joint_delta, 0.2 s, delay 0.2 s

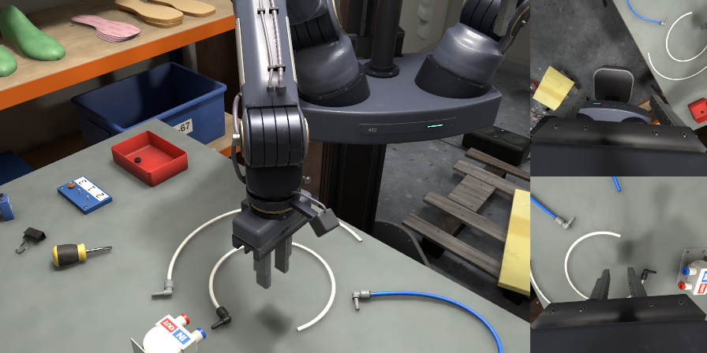R joints 15 47 2 71 -24 59 137, 569 -350 81, 0 0 -100, 66 -75 0, 30. L joints -49 27 -5 80 -12 87 47, 375 -37 353, 0 0 -100, 0 -100 0, 110. Torso joints 522. Camera 1081 -426 617, -81 10 -58, 13 99 0

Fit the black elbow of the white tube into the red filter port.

R564535471416541515518500 L500500500499500501499500
